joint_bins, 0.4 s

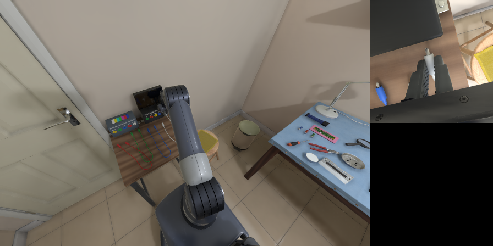R joints 15 66 49 5 50 -19, 711 -159 61, 26 0 -96, 1 -100 0, 12. Torso joints 518. Base. Camera 8 110 743, 57 -37 -73, -54 -84 0

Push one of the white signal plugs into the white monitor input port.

127 137 109 128 136 130 0 128 128 128 128
